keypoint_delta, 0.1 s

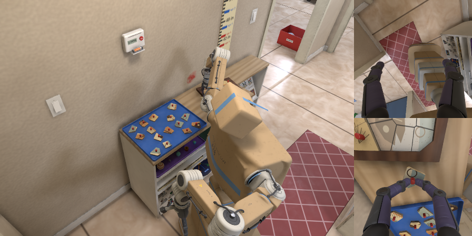R 222 1211 1446, -1 100 0, 46 0 -89, 6, tips 0 -13 146, 0 10 147. L 29 1105 490, -1 100 0, -31 0 95, 126, tips 0 75 146, 0 -74 147. Base. Camera 1286, 1 70 71, 100 -1 0

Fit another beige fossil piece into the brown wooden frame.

R550500515503501494502501508t500511495i500483492 L500500500500500500500500500
